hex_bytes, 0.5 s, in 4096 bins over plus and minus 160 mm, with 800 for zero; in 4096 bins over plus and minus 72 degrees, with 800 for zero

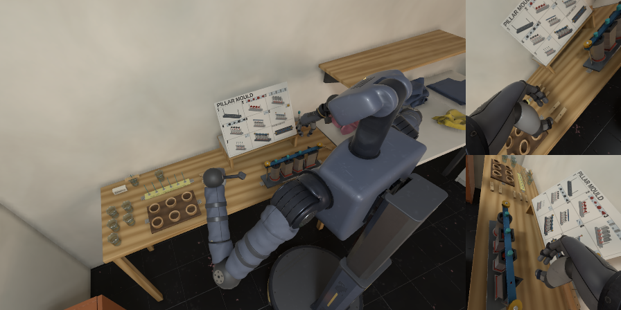R 300 887 965, 0 100 -1, -95 0 30, 16, tips 15 31 124, 23 62 124, 4 63 125, -10 40 66, -21 40 59. L -116 879 651, 0 100 0, 7 0 -100, 31, tips 16 -24 124, 24 -70 125, 7 -70 125, -10 -40 66, -22 -39 59. Base. Camera 1097, -6 72 69, 100 8 0

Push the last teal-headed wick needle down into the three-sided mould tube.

16B92371C7F47FFAE0C178047F380280680C80881580E7FA800800800800800800800800800800800800AE7800800800800800800800800800800800800800800800800800800
